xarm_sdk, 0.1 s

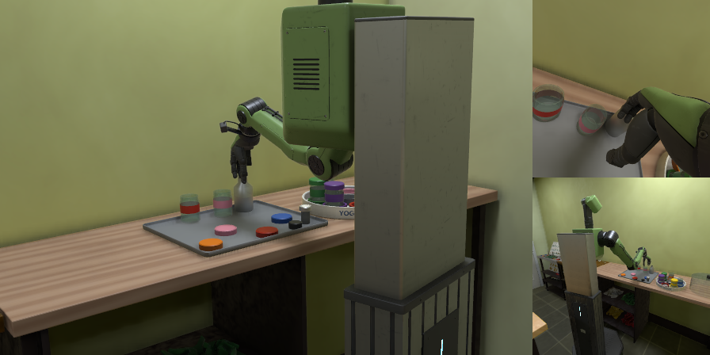R 629 -349 127, 1 0 -100, 84 -54 1, 58, tips 15 10 125, 23 83 125, 6 83 126, -10 40 66. Base. Camera -616 933 496, 65 -73 -21, -75 -66 -3
arm.set_servo_cartesian([629.1, -348.7, 127.2, 179.6, -0.2, 57.0])
arm.set_gripper_position(510)
arm.move_thumb(15.1, 10.4, 124.6)
arm.move_index(23.4, 82.9, 125.2)
arm.move_middle(6.1, 83.2, 125.6)
arm.move_ring(-9.8, 40.1, 66.4)
base.move(0.0, 0.0, 0.0)

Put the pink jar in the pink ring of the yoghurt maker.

arm.set_servo_cartesian([632.7, -348.8, 124.4, 179.9, 0.0, 57.0])
arm.move_thumb(15.1, 10.5, 124.7)
arm.move_index(23.4, 82.7, 125.2)
arm.move_middle(6.1, 83.0, 125.5)
arm.move_ring(-9.8, 40.4, 66.2)
base.move(35.3, 0.4, 1.6)
